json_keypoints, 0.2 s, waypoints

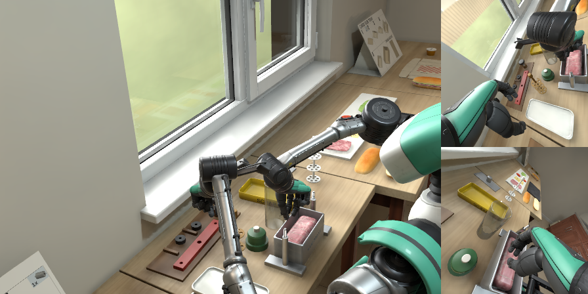R 453 48 118, -2 1 -100, 17 -98 -1, 9, tips 15 34 124, 24 59 125, 6 59 125, -10 40 66, -21 39 59. L 450 306 237, 0 0 -100, -88 48 1, 55, tips 15 -12 124, 24 -82 126, 7 -81 125, -10 -40 66, -21 -39 59. Base. Camera -249 908 897, 66 -59 -46, -69 -72 -6
{"right": {"points": [454.9, 47.6, 238.3, 450.4, 62.6, 118.4, 455.4, 33.9, 118.2], "thumb": [14.8, 34.4, 123.9], "index": [23.7, 58.6, 125.0], "middle": [6.0, 58.5, 125.3], "ring": [-9.7, 40.0, 65.7], "little": [-21.2, 38.9, 59.4]}, "left": {"points": [450.6, 305.9, 356.7, 417.5, 324.4, 236.9, 482.8, 288.4, 236.5], "thumb": [14.8, -11.8, 124.3], "index": [23.6, -81.6, 125.8], "middle": [6.6, -81.3, 124.8], "ring": [-9.8, -40.5, 65.7], "little": [-21.3, -39.3, 59.3]}, "base": [0.0, 0.0, 0.000]}

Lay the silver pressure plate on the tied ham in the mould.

{"right": {"points": [491.0, 13.5, 298.3, 479.5, 44.2, 178.5, 498.8, -16.5, 178.0], "thumb": [14.8, 17.6, 124.0], "index": [23.7, 76.0, 125.0], "middle": [6.0, 76.4, 125.3], "ring": [-9.8, 40.2, 64.8], "little": [-21.0, 38.9, 59.8]}, "left": {"points": [450.8, 306.1, 357.3, 417.5, 323.7, 237.4, 483.0, 288.3, 237.1], "thumb": [14.7, -12.1, 124.3], "index": [24.5, -81.8, 125.8], "ring": [-9.9, -40.6, 65.7], "little": [-21.1, -39.3, 59.3]}, "base": [-0.1, 0.1, 0.000]}
